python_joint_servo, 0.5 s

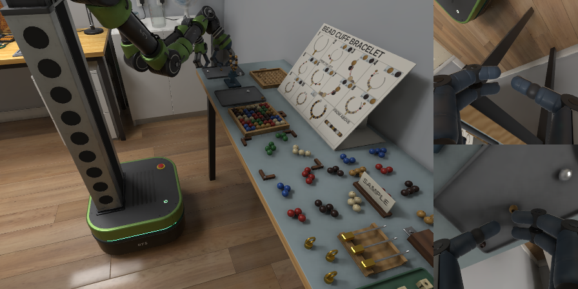R joints -49 34 77 -45 -97 -113, 541 167 823, 9 -5 -100, -87 49 -10, 13, tips 0 -15 129, 12 15 131, -12 14 130. L joints 29 3 109 12 -88 -154, 474 343 741, 0 -50 -87, 71 61 -35, 13, tips 0 15 130, 12 -15 131, -12 -14 131. Torso joints 496. Base. Camera 190 -990 1308, 20 75 -63, 97 -26 0
right.servo_j([-0.850, 0.597, 1.348, -0.783, -1.690, -1.976])
right.gripper.move(0.013)
right.move_thumb(0.000, -0.015, 0.129)
right.move_index(0.012, 0.015, 0.131)
right.move_middle(-0.012, 0.014, 0.130)
left.servo_j([0.505, 0.059, 1.901, 0.211, -1.534, -2.696])
left.gripper.move(0.013)
left.move_thumb(0.000, 0.015, 0.130)
left.move_index(0.012, -0.015, 0.131)
left.move_middle(-0.012, -0.014, 0.131)
torso.move(0.496)
base.move(0.000, 0.000, 0.000)

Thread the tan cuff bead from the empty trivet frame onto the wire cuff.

right.servo_j([-0.824, 0.596, 1.383, -0.680, -1.740, -2.000])
right.gripper.move(0.012)
right.move_index(0.012, 0.014, 0.130)
right.move_middle(-0.012, 0.013, 0.130)
left.gripper.move(0.012)
